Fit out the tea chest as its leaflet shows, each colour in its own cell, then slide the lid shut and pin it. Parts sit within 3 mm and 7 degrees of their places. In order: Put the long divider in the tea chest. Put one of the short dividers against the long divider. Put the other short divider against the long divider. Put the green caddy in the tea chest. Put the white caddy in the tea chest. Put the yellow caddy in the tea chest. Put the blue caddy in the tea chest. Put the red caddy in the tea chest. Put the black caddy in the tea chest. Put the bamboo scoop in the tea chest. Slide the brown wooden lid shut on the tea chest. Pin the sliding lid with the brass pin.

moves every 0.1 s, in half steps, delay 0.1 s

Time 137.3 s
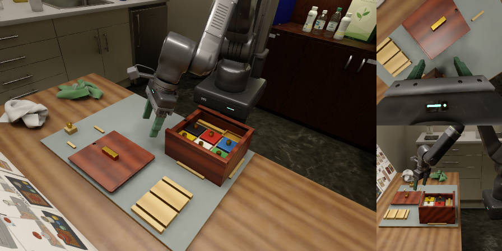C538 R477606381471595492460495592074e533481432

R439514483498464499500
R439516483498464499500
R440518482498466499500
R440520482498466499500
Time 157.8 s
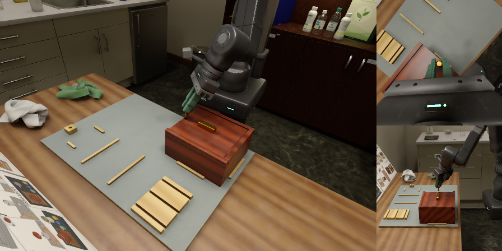C538 R505599398455589493484500599015e550471449

R499512506498498499500
R500518504
R501520503
R499520502
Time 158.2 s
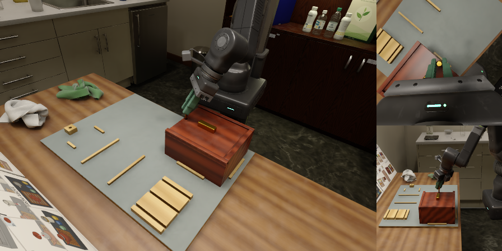C538 R505602399456589492483500599015e549472447

R499520502
R501518503
R501516503
hold
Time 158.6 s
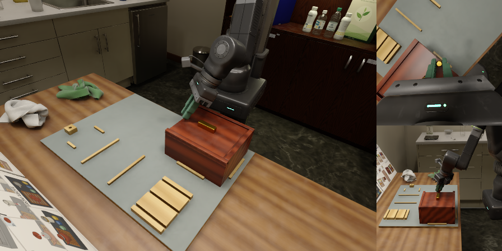C538 R505607399456589492483501599015e547474442

hold
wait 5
R501500503500500500510
R501500503500500500509
hold
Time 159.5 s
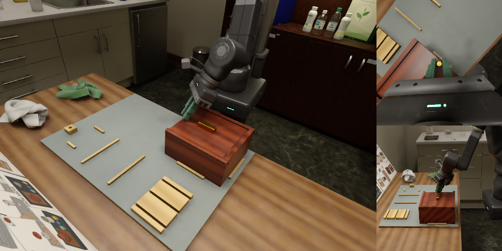C538 R505607399456589492483501599015e547474441

hold
hold
hold
R499488502
R499470502
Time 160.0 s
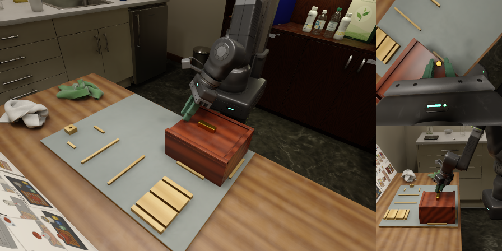C538 R505607399456589492483501599024e547474441

R501444503
R503422506
R507410513
R510408519
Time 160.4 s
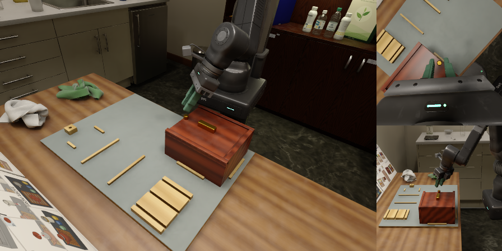C538 R505596399456589492483501599024e551470453

R510420519
R509440514
R504466509
R501486503
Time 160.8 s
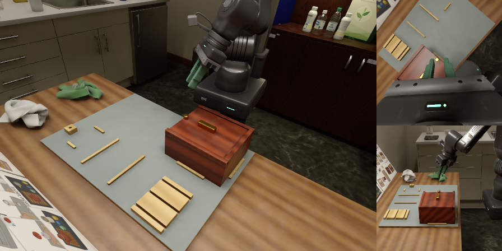C538 R507579403456589492483501599024e555466472

hold
R500500500
hold
hold
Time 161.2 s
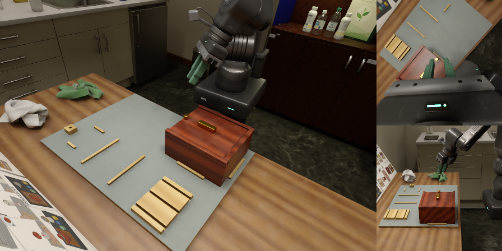C538 R507577403456589492483501599024e555466474

hold
hold
R498500499
hold
R500500500
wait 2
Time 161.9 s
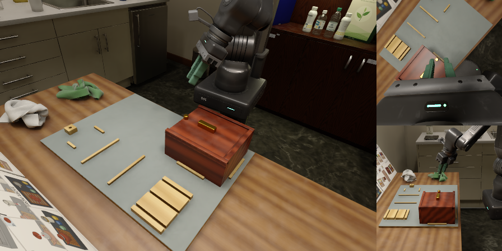C538 R507577403456589492483501599024e555466474

hold
hold
hold
hold
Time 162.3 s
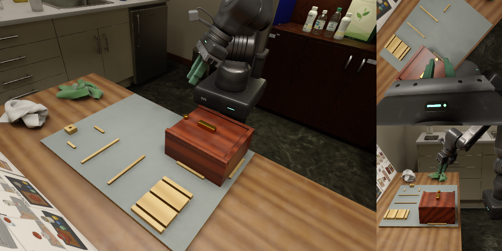C538 R507577403456589492483501599024e555466474

hold
hold
hold
hold
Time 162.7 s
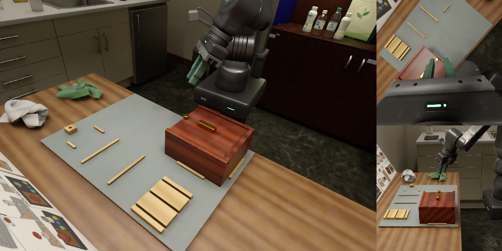C538 R507577403456589492483501599024e555466474

done
